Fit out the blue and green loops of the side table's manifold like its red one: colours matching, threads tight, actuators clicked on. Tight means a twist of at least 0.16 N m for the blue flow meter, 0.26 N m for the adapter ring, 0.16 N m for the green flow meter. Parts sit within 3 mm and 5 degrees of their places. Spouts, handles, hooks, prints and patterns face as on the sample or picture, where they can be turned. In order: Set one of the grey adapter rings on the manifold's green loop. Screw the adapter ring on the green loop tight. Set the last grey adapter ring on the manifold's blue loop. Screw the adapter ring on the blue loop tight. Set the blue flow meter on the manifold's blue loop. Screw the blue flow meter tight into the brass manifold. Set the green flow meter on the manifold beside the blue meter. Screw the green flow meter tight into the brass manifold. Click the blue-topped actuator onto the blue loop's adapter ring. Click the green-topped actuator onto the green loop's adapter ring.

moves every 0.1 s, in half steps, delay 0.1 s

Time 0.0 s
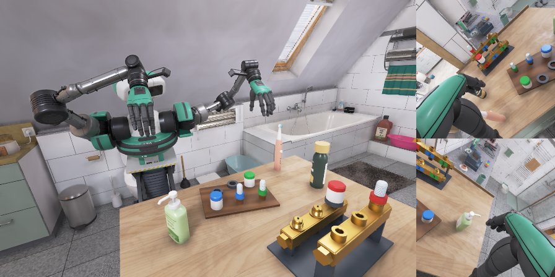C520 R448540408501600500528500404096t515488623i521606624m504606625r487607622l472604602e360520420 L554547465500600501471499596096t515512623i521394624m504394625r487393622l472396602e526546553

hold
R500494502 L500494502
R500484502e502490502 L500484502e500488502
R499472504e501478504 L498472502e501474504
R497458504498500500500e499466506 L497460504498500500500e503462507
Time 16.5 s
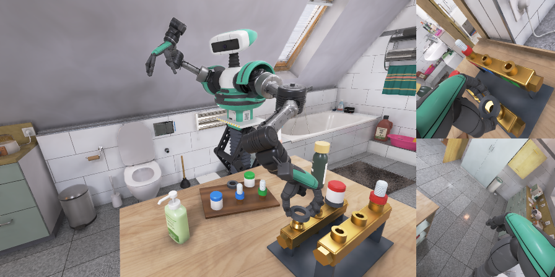C520 R447497490500600500410500455096t515488623i521606624m504606625r487607622l472604602e451479580 L552588351500600500400500497040t516479624i523425625m506425625r490457556l478458551e570528422

L500520502
L500520502
L500520500
L500520500t500481496
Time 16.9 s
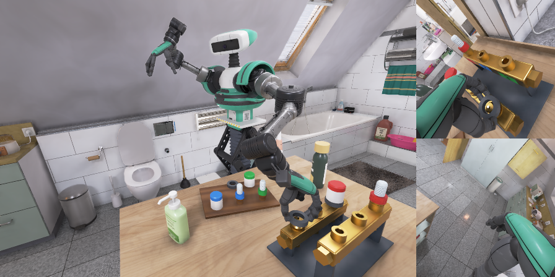C520 R447497490500600500410500455096t515488623i521606624m504606625r487607622l472604602e451479580 L551592351500600500400500497040t516479624i523425625m506425625r490457556l478458551e569530422

L500518500500506500500
L500510500500532500500
L500502500500562500500
L502502500500586500500
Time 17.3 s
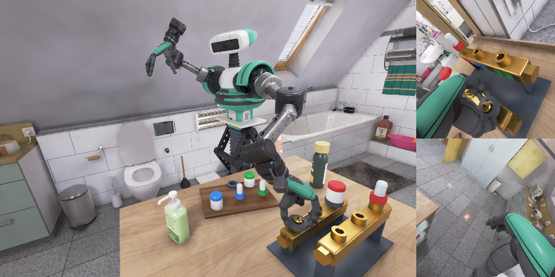C520 R447497491500600500410500455096t515488623i521606624m504606625r487607622l472604602e451479580 L551595351500600500400500506040t515480624i523425625m505425625r490457556l478458551e572530423

L502502500500602500500t501480496i499510499m501510498
L502502502500608500500
L502502502500610500500t502479495
L502504502500610502500
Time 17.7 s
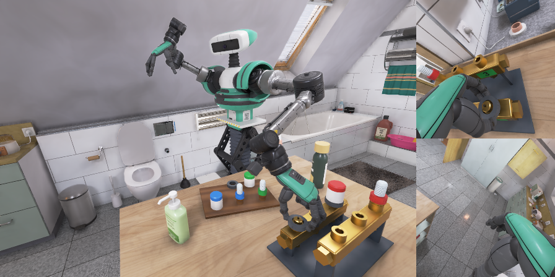C520 R447497491500600499410500455096t515488623i521606624m504606625r487607622l472604602e451479580 L552595351501600500427501569040t515480624i523425625m506425625r490457556l478458551e589518426

L502504500500608502500t501482496i499508499m500508498e551444533
L502502500500596500500t501483497
L500504500500584500500t500485497
L502504500500576500500i499508499m500507498
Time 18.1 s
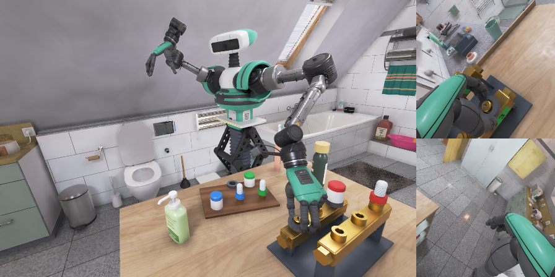C520 R447497491500600499410500455096t515488623i521606624m504606625r487607622l472604602e451479580 L552595351500600500494500600040t516479624i524425626m506425625r490457556l478458551e600506432

L502502500500566502500t500486497
L502502498500554502500
L502502498498548500500t501485497m500508498
L502502498498548500500e517538505
